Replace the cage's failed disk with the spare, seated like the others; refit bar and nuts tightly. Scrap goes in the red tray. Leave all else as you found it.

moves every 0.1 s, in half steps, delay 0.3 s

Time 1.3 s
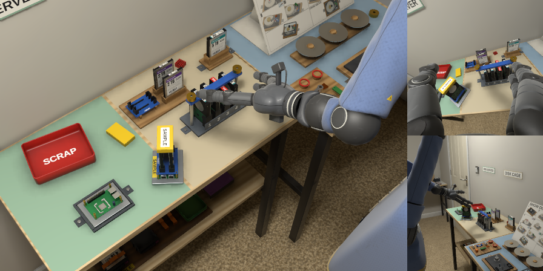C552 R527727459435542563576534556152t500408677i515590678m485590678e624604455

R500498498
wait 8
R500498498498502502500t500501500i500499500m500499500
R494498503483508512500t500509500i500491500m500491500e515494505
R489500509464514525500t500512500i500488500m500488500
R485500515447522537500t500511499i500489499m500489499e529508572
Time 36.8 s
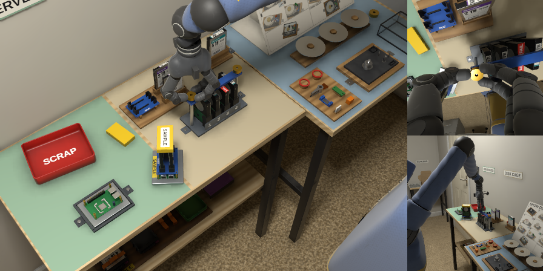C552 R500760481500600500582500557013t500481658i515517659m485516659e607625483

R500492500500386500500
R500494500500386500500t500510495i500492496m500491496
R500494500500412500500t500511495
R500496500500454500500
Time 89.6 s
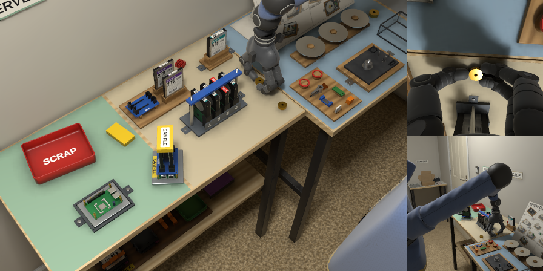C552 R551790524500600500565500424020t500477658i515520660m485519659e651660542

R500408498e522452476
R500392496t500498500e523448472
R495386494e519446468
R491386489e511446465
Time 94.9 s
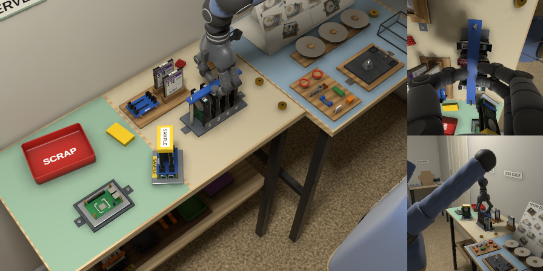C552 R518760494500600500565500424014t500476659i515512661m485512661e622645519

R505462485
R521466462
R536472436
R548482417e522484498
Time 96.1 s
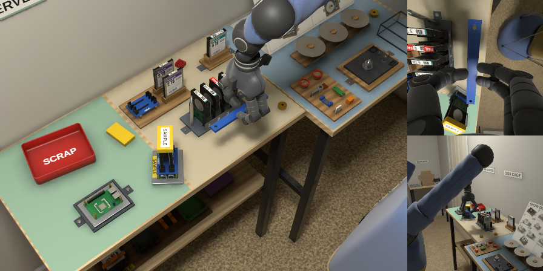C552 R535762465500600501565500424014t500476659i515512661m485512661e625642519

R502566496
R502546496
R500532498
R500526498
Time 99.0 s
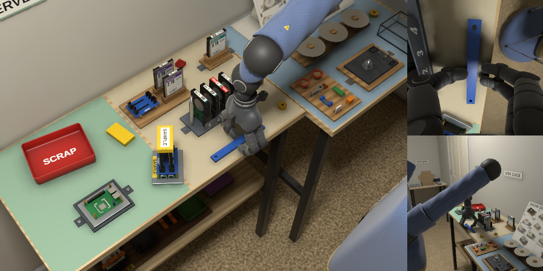C552 R535789465500600500564500424023t500476659i515521660m485521661e615658525

hold
Rt500501500
Rt500499500i500502500m500502500
R500482498t500490500i500510500m500510500
R498458498t500485504i500518507m500518508
R498430496t500482513i500523517m500523518
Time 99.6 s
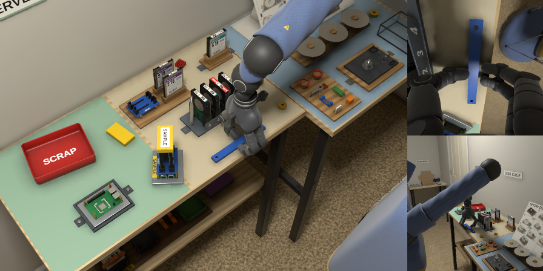C552 R535789465500600500564500424022t500477659i515522660m485521660e615658525

R500410496t500478516i500520514m500520514e530450481
R502398498t500484512i500513508m500514508e536442477
R500394498t500491505i500508503m500508503e536446477
R495398507e534452477
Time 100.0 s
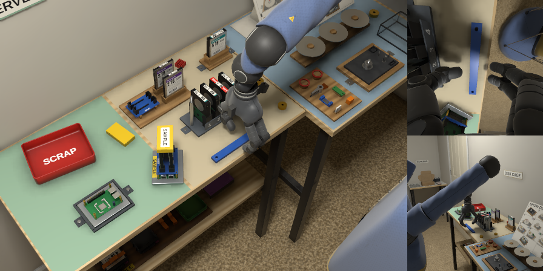C552 R535776465499600500564500423068t500455671i515546675m485546676e620650523

R490402517e532456477
R479416538t500498500e526464479
R470436561
R461462580
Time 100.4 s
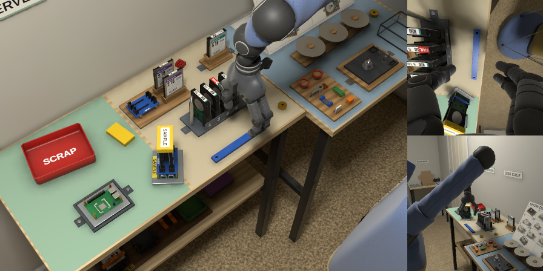C552 R534754467499600500565500424085t500446676i515554678m485554678e629639518

R458484588
R458504588e484510502
R462516582502500500500
R471526559
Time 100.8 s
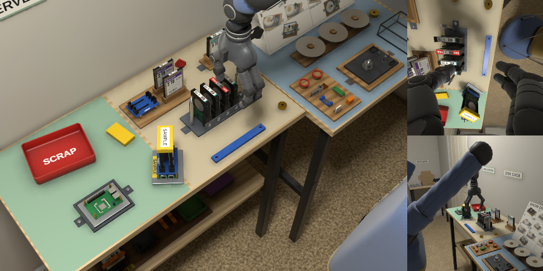C552 R527745483500600499565499424087t500444677i515554678m485555678e631637517

R483532534
R493524513
hold
hold
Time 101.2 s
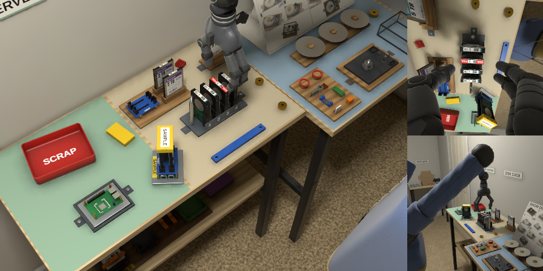C552 R520750497500600499565499424087t500444677i515554678m485554678e627640518

R500498496
hold
hold
hold
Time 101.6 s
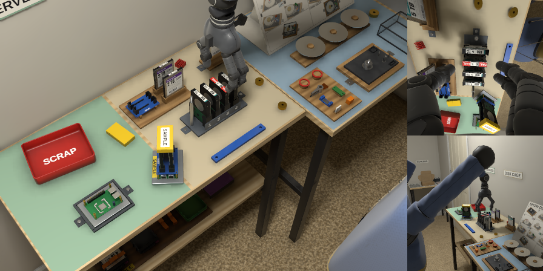C552 R520752497500600500565500424087t500444677i515554678m485554678e627641519

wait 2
R498520500
R498542502
R498552502
R498546500
R500538496e489520509
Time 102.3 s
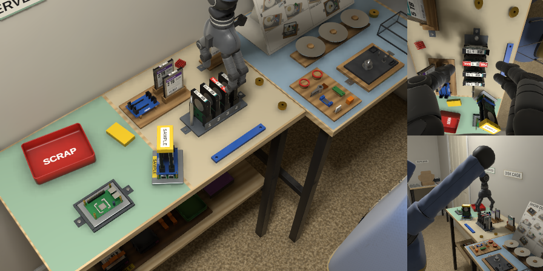C552 R520755497500600500565500424087t500444677i515554678m485554678e626643520

R500530496
R500516498
hold
hold
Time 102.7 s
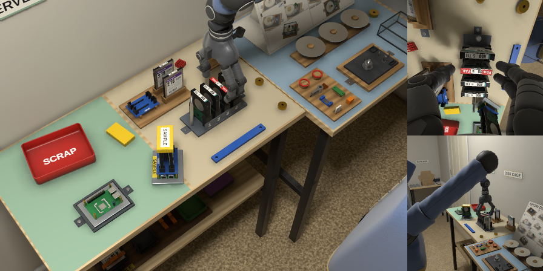C552 R520764498500600500565500424087t500444677i515554678m485554678e623648522

hold
Rt500504500i500496500m500496500
Rt500505500i500495500
Ri500495500m500495500
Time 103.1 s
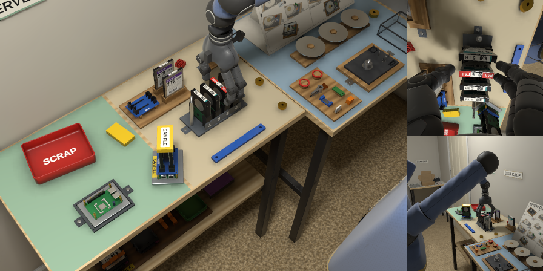C552 R520766498500600500565500424087t500444677i515554678m485554678e623648523

Rt500505500i500495500m500495500
Rt500505498i500495498m500495499
Rt500505496i500495496m500495496
Rt500505494i500494493m500495494
Rt500505493i500496493m500495493
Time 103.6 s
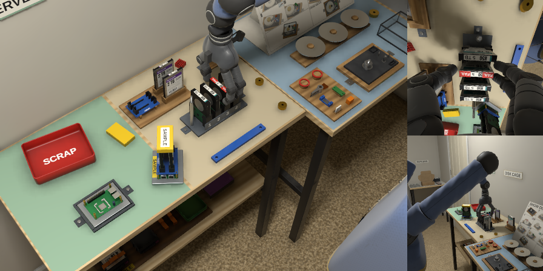C552 R520766498500600500565500424075t500451677i515548678m485548678e623648523

Rt500505492m500501501
Rt500503499i500500501m500499501
Rt500503503i500498503m500496501
Rt500504503i500495501m500492498
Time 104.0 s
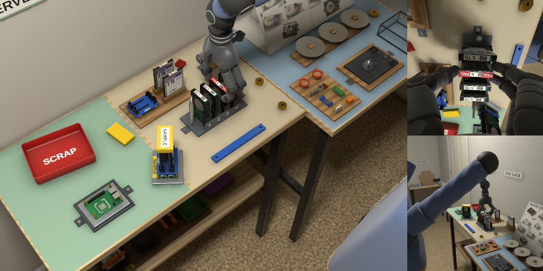C552 R520766498500600500565500424063t500457670i515541671m485543672e623648523

Rt500505501
Rt500506498i500495498
Rm500494498
hold
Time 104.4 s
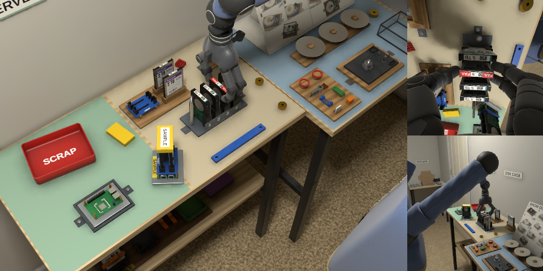C552 R520766498500600500565500424061t500458671i515540672m485542673e623648523

Ri500497499
R500494496
R500476496
R500454496
R502442498
R502436498
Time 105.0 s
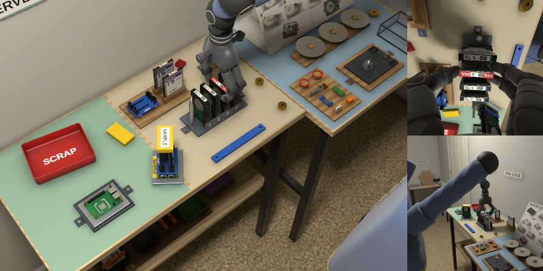C552 R520765498500600500565500424060t500458670i515539671m485543673e624647522

R500432498
R498420496e509460469
R495406494500496500500e513452463
R487396491503490506500e517452462
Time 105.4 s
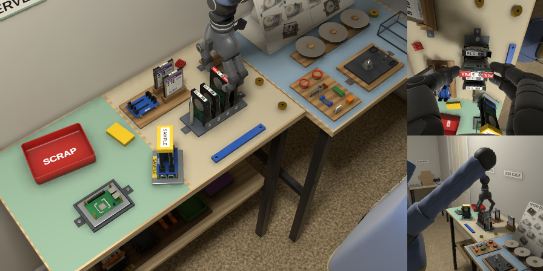C552 R520752498499600500565500424059t500458670i515539671m485542673e627641519

R466410481507472515500e519462472
R443434473511454527500e521476484
R431464466515442533500
R428486465521440534500
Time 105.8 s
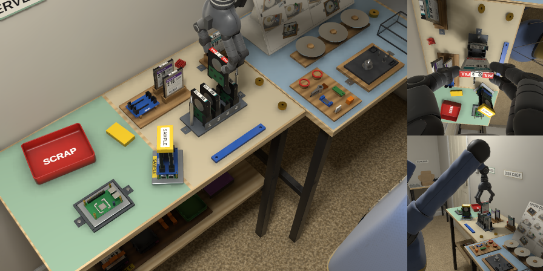C552 R516733496494600501572505430059t500458670i515539671m485542673e631631512

R428498465525442534500
R428500465527442534500
R428502463531442533500m500493498
R428504463535444533500e492502501
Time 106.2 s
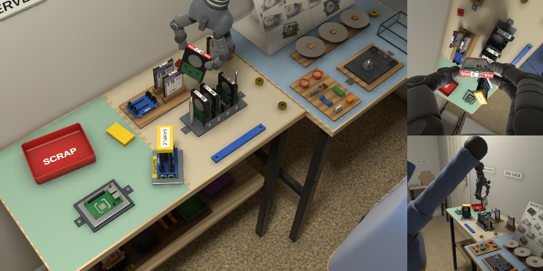C552 R501728490470595508589531468059t500458670i515539671m485542673e633629510

R426506463539446532500e483502494
R424506463543446530500e477506492
R422506461545446528500e467510491
R416508460547446526500e459514490
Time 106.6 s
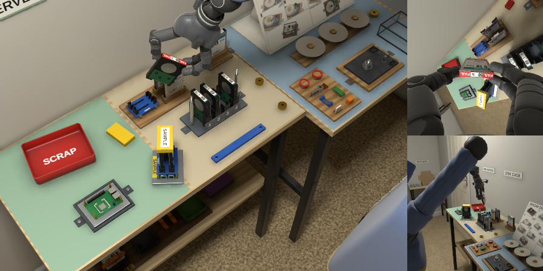C552 R485729483445583512583553515059t500458670i515539671m485542672e631629509

R412512458551444525500e449518489
R408514456550444521500e445524487
R406514459550444517500e441528488
R404518459547442514500e437536490
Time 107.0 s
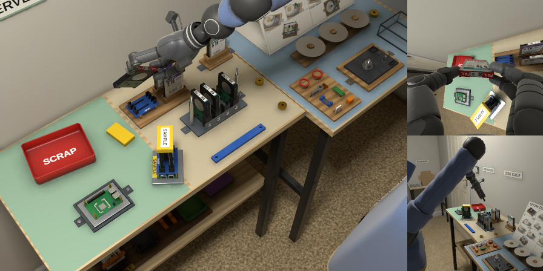C552 R467731475427567512558552563059t500458670i515539671m485542672e622631505

R406518461541442512500e437540494
R408522460537442509500e437546494
R412528464533444507500e436554498
R416534466529446507500e432562500
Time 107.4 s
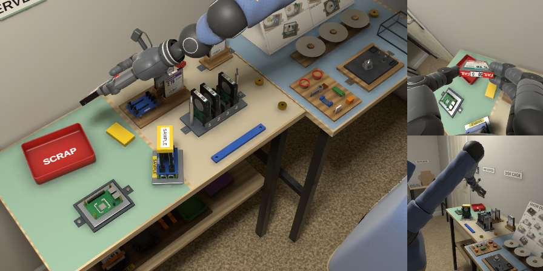C552 R446734466418557500520529594059t500458670i515539671m485542672e610636501

R423554469523450510500e428574505
R431574472517458510500e426584505
R446592477513468509500e434602522
R464592483509480507500e449606537
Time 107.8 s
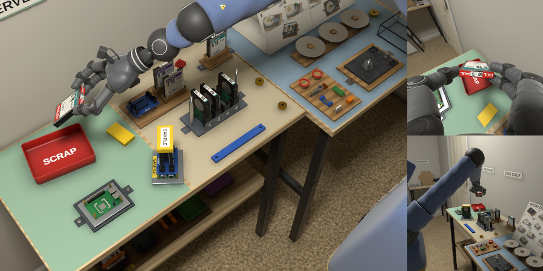C552 R429742459419555480482508598059t500458670i515539671m485542672e596647499

R481582490e465588531
R491556495500498502500e475556516
R500528496e487530507
R502508498e494514505
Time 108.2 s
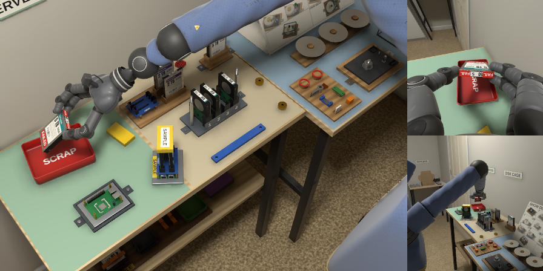C552 R420760456421554471466500594059t500458670i515539671m485542672e585665503

Re496510502
hold
hold
hold
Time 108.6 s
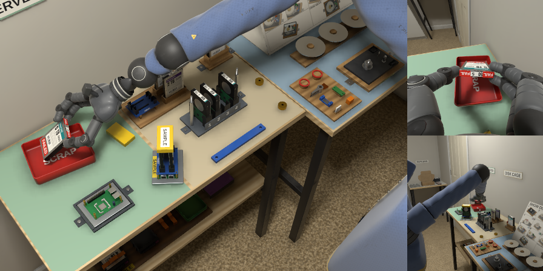C552 R419764455421553471466500594059t500458670i515538671m485542672e583668504

hold
hold
hold
R502496500
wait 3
R498516500
R494538501500502502500
R490548501500504500500
R492544503502504496500
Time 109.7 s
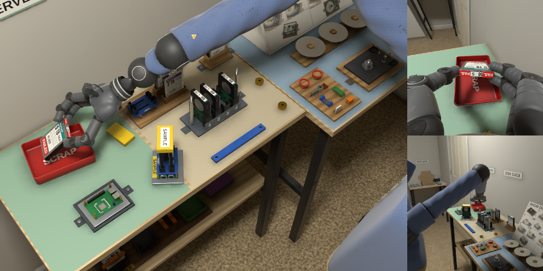C552 R419764455421553471466500594059t500458670i515538671m485542672e583668504

R498532500505502489500
R504522500505500487500e485510489
R506514499505500485500e489512495
R504512502505500485500e490514497
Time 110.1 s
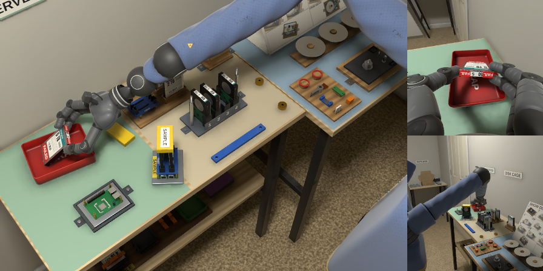C552 R418775456421555473467500595059t500458670i515538671m485542672e579673503

R502506500e491508495
R502502498e492508497
R502502498502500498500e496508498
Re496508498
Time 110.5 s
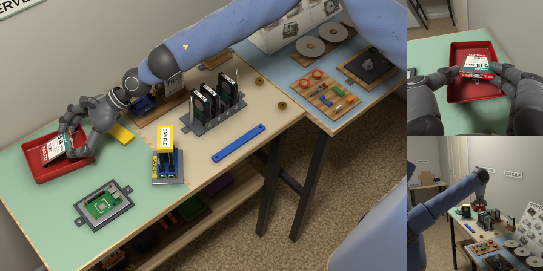C552 R418778457427563474467500594059t500459670i515537670m485542672e578674502

Ri500500501
Rt500504499m500495499
Rt500501500i500500501m500498500
Rt500499501i500501501m500501501
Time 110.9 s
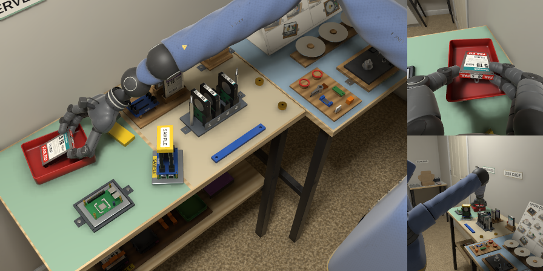C552 R419778457427564475467500594059t500458670i515537670m485543672e578674502

Rt500498504i500502504m500502504
Rt500497506i500504506m500503505
Rt500496506i500505507m500503504
Rt500495503i500507504m500503502
Rt500496501i500506502
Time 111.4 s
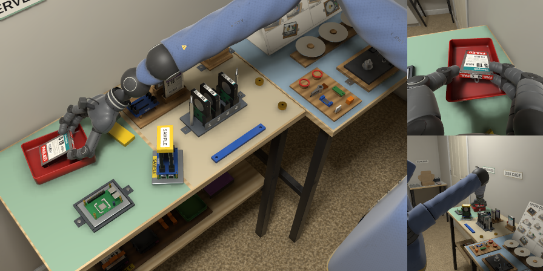C552 R419779457427564475467500594064t500456673i515539673m485546675e578674501

Ri500505500
hold
Ri500502500
hold
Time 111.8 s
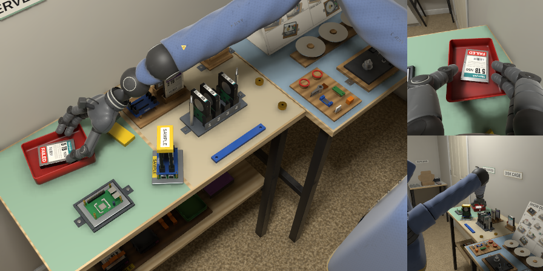C552 R419779457428564475467500594075t500450677i515547678m485549678e578674501

hold
R510470501t500498499i500502500m500501500
R518442504t500496499i500504500m500504500
R533418507498500504500t500495500i500505500m500505500
R545412510497502508500
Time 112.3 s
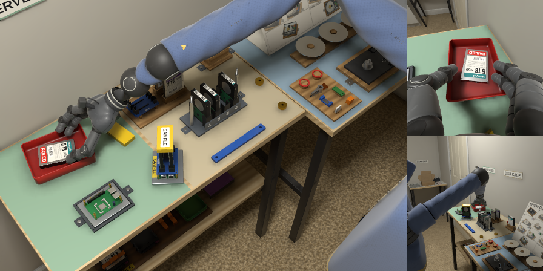C552 R419777457428564475467500594077t500449677i515549678m485549678e579673502

R557410513493504513500
R566412516489508511500
R573418527483516508500
R577426533474526502500
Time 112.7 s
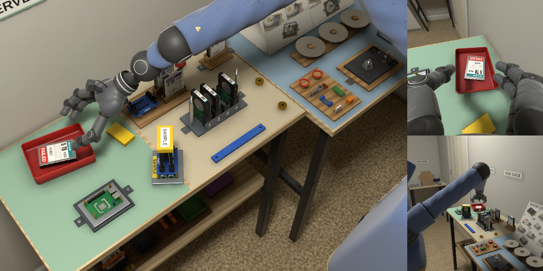C552 R428759459424559475469500595086t500445677i515554678m485554678e591662507

R582440542465538495500e587474552
R585454550459548492500e585478546
R579468553455554490500e574488541
R575482553453556488500e564496536
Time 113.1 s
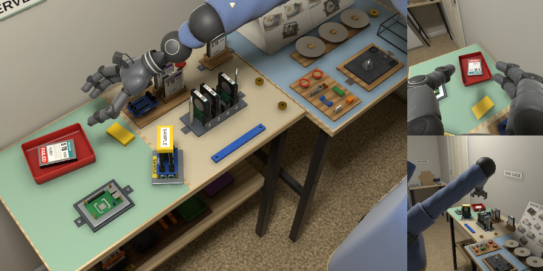C552 R444744466418554480487517598086t500445677i515554678m485554678e610654519

R567492552453556490500e551500529
R563496550455558492500
R563498550455558496500
R563498552456560500500
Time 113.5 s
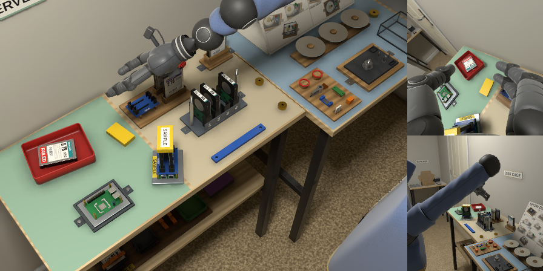C552 R460739479417555495526548584087t500445677i515554678m485554678e625652526

R563498552454560504500e536504521
R561498552454560504500e534502517
R564496556450560505500e536506519
R562500558446560505500e538510521
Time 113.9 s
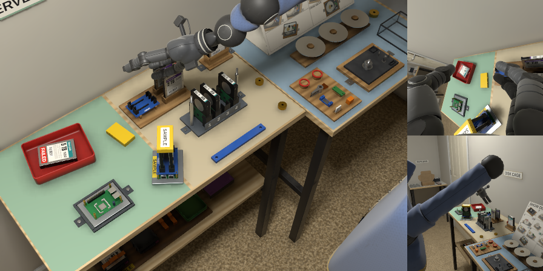C552 R474738490418556511554570546087t500445677i515554678m485554678e634652531

R562498564442562503500e540510522
R560500565442562501500e536512521
R556500565442562499500e534512519
R552500565441562495500e532514517
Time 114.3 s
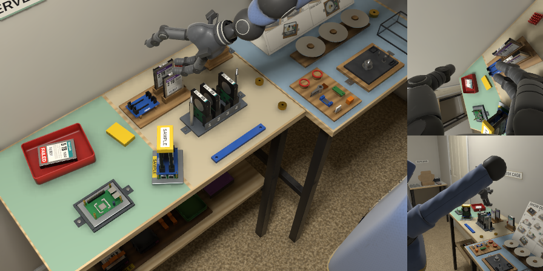C552 R487738504423560523559580490087t500445677i515554678m485554678e643654536

R548500564441562492500e526514516
R546500564443560489500e519516514
R542500560447560487500e509514511
R542500560448562485500e501512508
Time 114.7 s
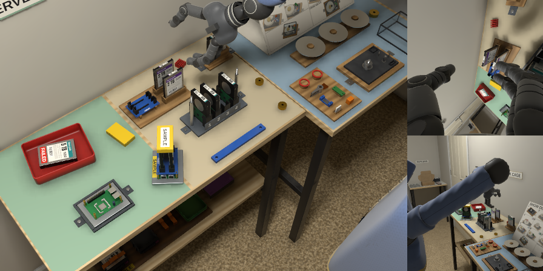C552 R499738518436572526544562435087t500445677i515554678m485554678e651656540

R540500559452562482500e490510503
R538500559456562480500e482510502
R535504557460564480500e472486485
R533508553464566477500e467460467
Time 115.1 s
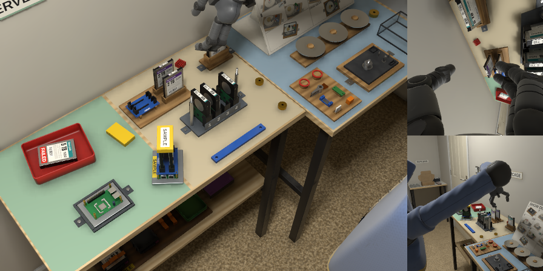C552 R509739531454587520512528405087t500445677i515554678m485554678e653658541

R527512550468568475500e452452454
R520518544471568475500e435458452
R512530537475566474500e421472451
R507536528479564474500e411486454
